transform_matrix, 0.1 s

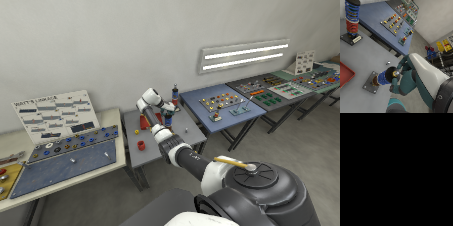R 554 -341 252, 0 0 -100, -18 -98 0, 17, tips 17 24 107, 17 70 107, 6 44 75, -10 41 66, -21 39 59. Base. Head -32 43. Camera 64 -47 807, 62 -39 -68, -53 -85 0
matrix: 0.984 -0.176 -0.002 0.554 -0.176 -0.984 0.001 -0.341 -0.002 -0.001 -1.000 0.252; gripper: 0.017; thumb: 0.017 0.024 0.107; index: 0.017 0.070 0.107; middle: 0.006 0.044 0.075; ring: -0.010 0.041 0.066; little: -0.021 0.039 0.059
base: 0.000 0.000 0.000
head: -0.560 0.749

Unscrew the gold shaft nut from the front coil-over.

matrix: 0.985 -0.172 -0.001 0.554 -0.172 -0.985 0.003 -0.342 -0.002 -0.003 -1.000 0.249; gripper: 0.018; index: 0.017 0.070 0.108; middle: 0.006 0.044 0.074; ring: -0.010 0.040 0.065
head: -0.558 0.749
